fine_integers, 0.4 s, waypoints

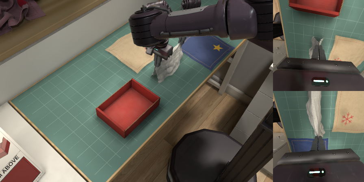R 450 -116 111, 0 7 -100, 100 6 1, 2. L 442 82 110, 0 -1 -100, 100 7 0, 2. Base. Camera -25 783 979, 39 -47 -79, -74 -67 3
44965,-11645,11121,-21148,-22558,-827,213,44200,8226,11026,21402,22949,-91,207,0,0,0

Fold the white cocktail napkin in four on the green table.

46299,-11608,13325,-21002,-22408,-1069,285,45682,8325,13194,21418,22955,-78,0,1,-7,0
